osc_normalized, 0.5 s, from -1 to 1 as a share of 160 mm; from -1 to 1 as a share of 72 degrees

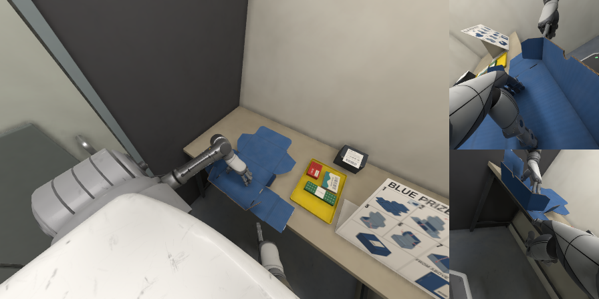R 265 -20 749, 13 8 -99, 82 56 15, 0, tips 29 91 94, 29 155 105, 6 43 70, -11 41 64. L 461 250 796, 2 -3 -100, -14 99 -3, 104, tips 9 9 132, 25 -112 135, 6 -113 135, -11 -113 132. Base. Head 39 50. Camera 109 49 1507, 50 41 -76, 63 -78 0

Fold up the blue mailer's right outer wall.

[0.200, 0.001, -0.150, 0.006, -0.006, -0.008, 1.00, 0.000, 0.000, 0.000, 0.000, 0.000, 0.000, 0.000, 0.000, 0.000, 0.000, 0.000, 0.000, 0.000, 0.000, 0.000, 0.000, 0.000, 0.000, -0.99, 0.000, 0.000, 0.000, 0.000, 0.000, 0.000, 0.000, 0.000, 0.000, 0.000, 0.000, 0.000, 0.000, 0.000, 0.000, 0.000, 0.000]
